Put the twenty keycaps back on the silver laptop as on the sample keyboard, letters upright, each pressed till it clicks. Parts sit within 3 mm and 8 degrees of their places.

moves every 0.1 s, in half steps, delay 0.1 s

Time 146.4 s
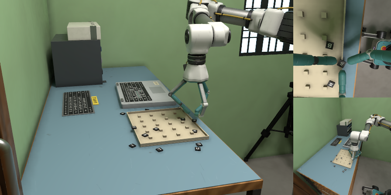C519 R544596482500600500597500475024t500482667i516509668m484509668e560505570

hold
hold
R503512492
R506526483
R506532483
R503526490
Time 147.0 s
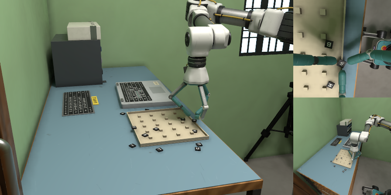C519 R544599481500600500597500475024t500482667i516509668m484509668e559506569

hold
R502504498498500502500
hold
Rt500503500i497499500m502498500
R502498500t500505500i495498500m504497500
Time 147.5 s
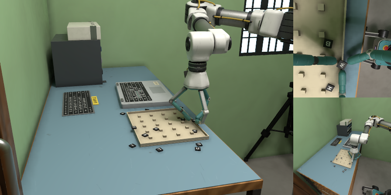C519 R544601480500600500597500475023t500482667i516509668m485509668e559508568

Rt500505500i496497500m504497500
Rt500505500i496497500m505498500
Rt500501500i499499499m501500499
Rt500502498i496498497m504498497
Rt500503497i493497495m506496496
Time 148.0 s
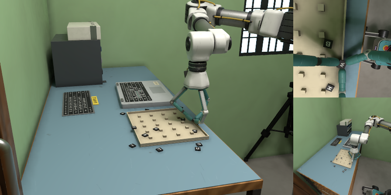C519 R544601480500600500597500475015t500487668i513507669m487507668e559508569

hold
Rm506497497
Rt500502499i494498497
hold
Rt500502500
R502496498
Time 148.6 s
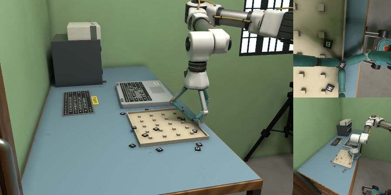C519 R544601480500600500597500475015t500488666i512507668m487507668e559508569

R502486498
R500474500500504500500
R487460515500522500500
R469454535500548500500e525480530
R449464559500578500500e534486543
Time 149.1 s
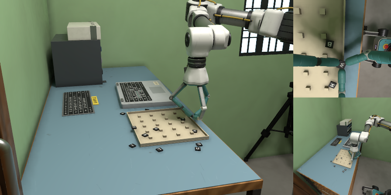C519 R543597481500600499595500469015t500487667i512507668m487507668e559507569

R435480574502598500500e537494549
R427494583502610498500e537508551
R424498585502614500500e532510541
R424498585502614500500e532512541
R426498585502614502500i493498496m507498497e529508535
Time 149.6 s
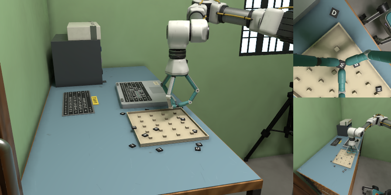C519 R530594496500600500555500417015t500487667i512507668m487507668e567506579

R424498585500614502500e525504528
R424498585500614502500
R424498585500614500500
R424496585502614500500
R426496585502614500500e505506506
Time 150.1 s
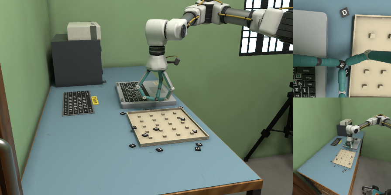C519 R513594515500600499474500404015t500488667i512507668m487507668e572507585

R426496585502614502500e500500500
R424498585500616502500e498502498
R425498583500612502500e493500493
R438508568500594502500e489510491
R456514550502568502500e487510489
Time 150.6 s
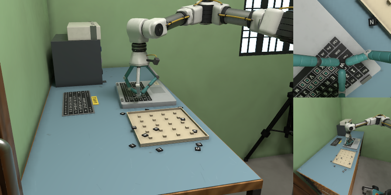C519 R494594536501600499407500464015t500488667i512507668m487507668e572507585

R478514526502538500500
R491506511
R500500502500504502500
hold
hold
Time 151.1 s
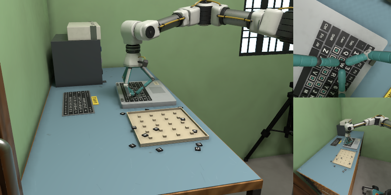C519 R490597541500600500401500487015t500488667i512507668m487507668e570508583

R506502495500510500500
R507508491500516500500
R507510491500516500500t500501500i493499496m507498496
R506508495i495499497m505499497
Rt500501500i498500499m502499499
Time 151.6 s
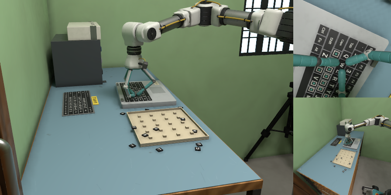C519 R490598540500600499400500495015t500487667i512507668m487507668e570509584

R502500500t500500499i501500500m499500500
Rt500499499i501500500m499501500
Rt500498500i502501500m498501500
Rt500497500i502501500m498501500
hold
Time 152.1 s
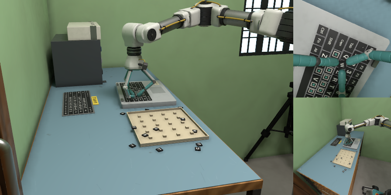C519 R490599540500600499400500495019t500485667i514508668m485508668e570509584

Rt500499500
hold
R504490500
R502484502
R502484502
R502490502t500499501
Rm501500500
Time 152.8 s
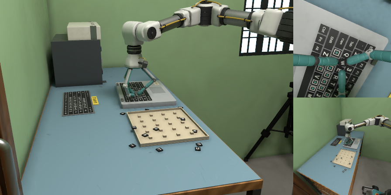C519 R490597540500600499400500495021t500484667i515508668m485508668e571509584

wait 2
Rt500498500i501501500m499501500
hold
R502496498502500500500
R500498500
R500504500
R502510500
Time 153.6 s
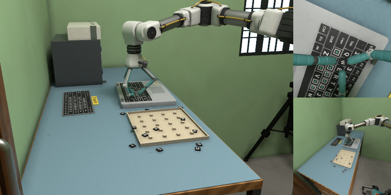C519 R490597541500600500400500495024t500481668i516509668m484509668e571509584

R504510498
hold
hold
Rt500503500i497498500m503498500
Rt500505500i496497500m505497500
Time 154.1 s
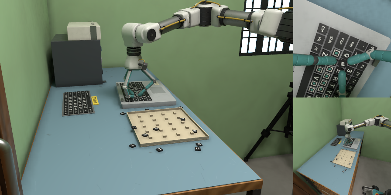C519 R490599541500600500400500495024t500481668i516509668m484509668e570510584

Rt500505500i496497500
Rt500505500i496497500m504497500
R502498500t500505500i500500499m504497500
R502498500t500505500m505497500
Rt500502498i496497497m503498497
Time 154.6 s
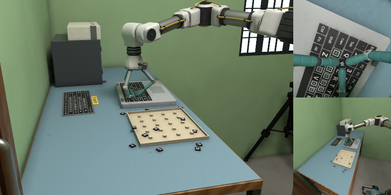C519 R490599541500600500400500495013t500488668i512507668m489506669e570509584

Rt500504496i493496497m505496495
hold
Rt500503499i496497499m504498498
Rt500503499
hold
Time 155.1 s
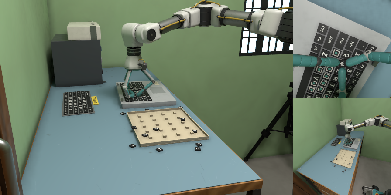C519 R490599541500600500400500495013t500487667i511508668m490506668e570510584

Ri497496498
hold
R502496500
R504486500
R504476500500504500500
R502476498500530502500e504490502
R502484498500558502500e500492498
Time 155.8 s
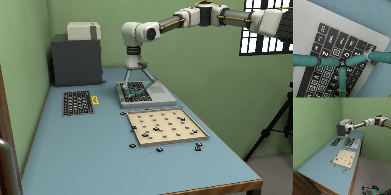C519 R490598541500600500400500496009t500489667i511506667m493505666e571509584

R502494496500580500500t500502500i498499500m501499500e495494494
R502498496500580500500t500501501i499500501m500499501
R502498498498556500500t500503501i497499501m503498501
Rt500504501i497498501m503498501
Rt500505501i496498501m504498501
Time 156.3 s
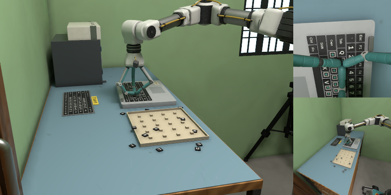C519 R490596541500600500409500542002t500492667i507504667m494503667e571508584

Rt500501499i499500499m501499499
R502496498t500503497i496498497m504498497
R502476498t500499498i499500498m501500498
R502448500t500489500i508505500m491505500
R502426500t500480500i517510500m483510500
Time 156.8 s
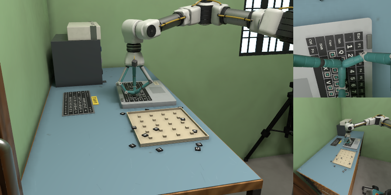C519 R490596541500600499411500545000t500494667i506503667m495503667e571508584

R504418500t500482500i517509500m482510500
R504422498t500490500
R502426498i504502500e501474494
R504436498
R502442498
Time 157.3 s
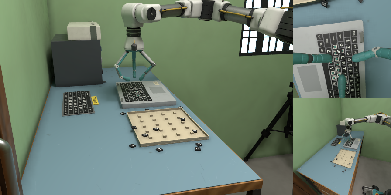C519 R490579541500600499411500545044t500472667i524514667m475514667e572503584

R504460498
hold
hold
R502496500502500500500
hold
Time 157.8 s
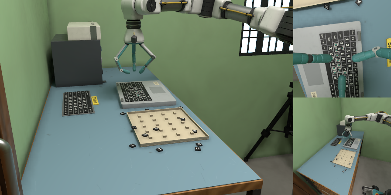C519 R490573541500600499411500545044t500472667i525514667m475514667e572500584

hold
hold
R506518497500488500500t500504500i497498500m503498500
R510538495500476500500t500509500i492496500m508496500
R514556495500460500500t500502499i498499499m502499499
R513558493500450500500t500504498i495497498m505497498
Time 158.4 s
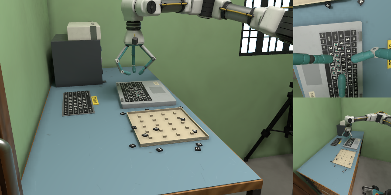C519 R490575541500600500408500540035t500477667i521512667m479512667e572501584

R515556493500444500500t500504500i497498500m503498500
R515558493500444500500t500501500i499499500m501499500e498522504
R513558493500454500500t500503499i496498499m504498499e500520504
R510554495500466500500t500500501i500500501m500500501e500516502
R508536497t500503500i497499500m503499500
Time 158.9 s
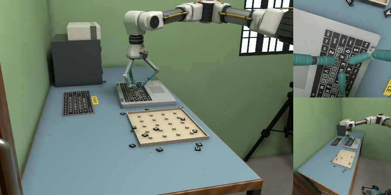C519 R493589540500600500400500503026t500481666i517509666m483509666e573506585

R506518497500492500500t500500501i500500501m500500501
Ri500500501m500500501
Rt500499501
hold
hold
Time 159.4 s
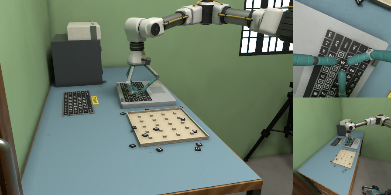C519 R494594539501600500400501494023t500482667i515509667m484509667e572508585

hold
R498510504498500502500
R495522511
R495528511
R499522506
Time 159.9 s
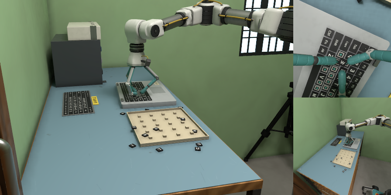C519 R493596540500600499400500494024t500481668i516509668m484509668e573508586

R502512500
hold
hold
Rt500503500i497499500m502499500
Rt500505500i496497500m504497500
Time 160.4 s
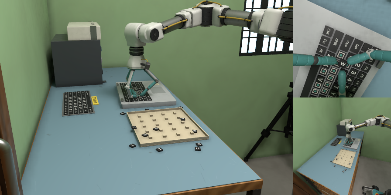C519 R493599541500600499400500494023t500482668i515509668m484509668e572510586

Rt500505500i496497500m504497500
Rt500505500i496497500m504498500
Rt500505500i495498500m505498500
Rt500501500i499500499m501500499
Rt500502498i496498497m504497497
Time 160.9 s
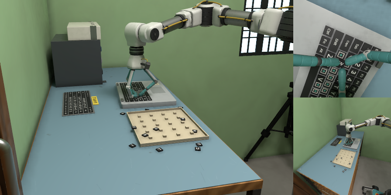C519 R493599541500600499400500494013t500488668i511506669m488507669e572510586

Rt500504497i494497496m506496496
hold
Rt500503498i495497497m505497497
Ri496498498m504498498
hold
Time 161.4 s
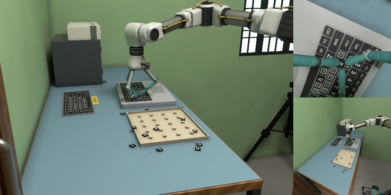C519 R493599541500600499400500494013t500488667i512506668m488507668e572510586

Rt500502499
hold
R502494498
R502486498
R502476498500504500500
R502476498500522500500
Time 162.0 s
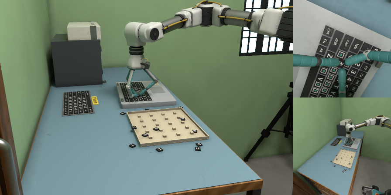C519 R492598541500600499400500494013t500488667i512506668m488507668e572510586

R500484498500548500500
R498494500500576500500e493498495
R496498500502598500500
R494498501502608500500
R494496499500614500500t500503499i494498497m505497497e489494489
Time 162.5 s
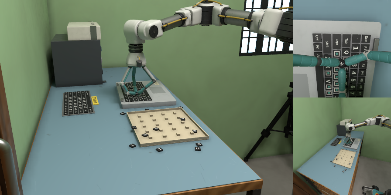C519 R492596541500600500408500540013t500488667i512506668m488507668e572509585

R496496500500614500500
R496496498500612500500t500504498i494497496
R496496498500592500500m506497497
R498498498500570500500
R500498500500540500500
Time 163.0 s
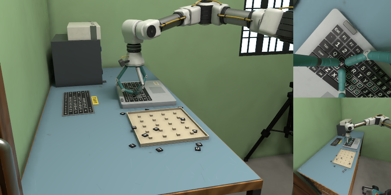C519 R490596541500600500464500593013t500488667i511506668m488507668e571508584

hold
hold
hold
R502506498500502500500
R504514496
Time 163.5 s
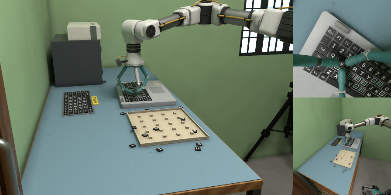C519 R490596541500600500476500597013t500488667i511506668m488507668e571508584

R502516496
R502512498t500503499i495498498m504497498
R502504498500500502500t500501499i498499499m502499499
Rt500499500i501500500m499500500
Rt500498500i501501500m499501500
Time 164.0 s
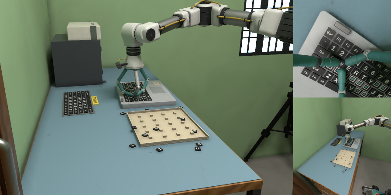C519 R490599541500600500476500597013t500488667i511506668m488507668e570509584

Rt500497500i502501500m498501500
Rt500497500i503502500m497502500
Rt500497500i503502500
Rt500497501i502501500
hold
R504490496e500492498
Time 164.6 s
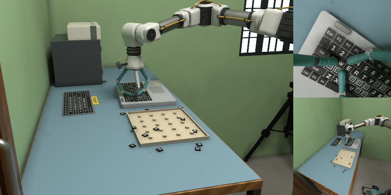C519 R490599541500600500476500597021t500484667i515508668m485509668e571509584

R503486494
R503484494
Rm501500500
hold
Rt500501500
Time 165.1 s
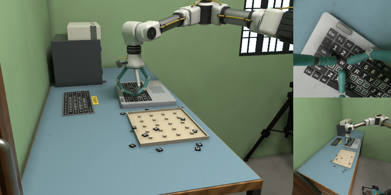C519 R490597540500600500476500597022t500483668i515508668m485509668e571507584

hold
Rt500503500i497499500m503498500
R504498500t500505500i495498500m505497500
Rt500505500i495498500
R504500500t500505500i496497500m505497500
R502502498t500505500i496497500m505497500
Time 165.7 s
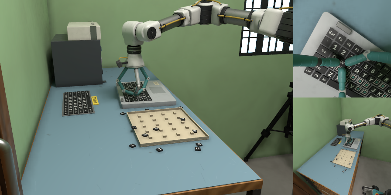C519 R490597541500600500476500597010t500489668i510506668m490506668e571508584

R502506498t500505500i496497500m505497500
R502510498t500505500i495498500m505497500
R504512500t500505500i495498500
R504516500t500502499i497498498m503498498
R506522501t500505497i494496496m506496496
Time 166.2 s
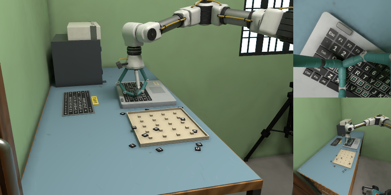C519 R490599540499600500476500597000t500495668i506504669m495503669e570508584

R506526501
hold
hold
hold
R506528503500494496500
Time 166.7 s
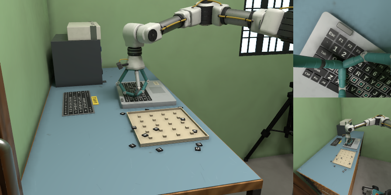C519 R490599540499600500476500597000t500496665i506504666m495503666e570509584

R506532503500490496500
hold
R506530503502494498500
hold
hold
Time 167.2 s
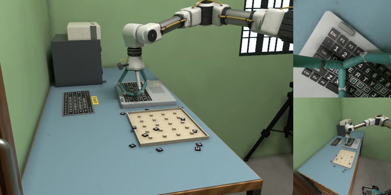C519 R490600540499600500472500596000t500496665i505504666m495503666e570509583

hold
R506502503
R512478501t500503500i495496499
R533464491500494496500t500499501i498498500m502499500
R562456474500488500500t500492501i505503500m495503500e528482525
R594464453500480500500t500487501i510505500m490506500
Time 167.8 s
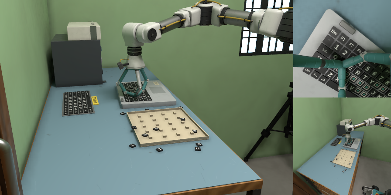C519 R492598540500600500471500596000t500495667i506503667m495503668e571509585

R615480439500476500500i510505500m490506500
R628496432500472500500
R632498431500472500500
R634498431500470500500
R628500434500472498500
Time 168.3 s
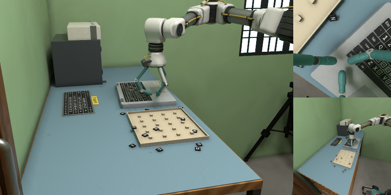C519 R515594529499600500454499589024t500482668i516509667m484509667e580508592

R607518444500476498500e515504515
R580536458500484498500
R546534476500490498500
R521518488498496498500
hold
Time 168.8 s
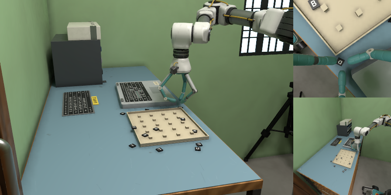C519 R535597518499600501441499581024t500482668i516509667m484509667e583509595

hold
hold
hold
hold
R505512508
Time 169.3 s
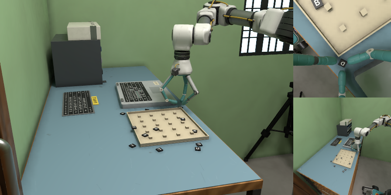C519 R536599518500600500440500580024t500482668i516509667m484509667e583509595

R507526515
R507532515
R505526508
hold
hold
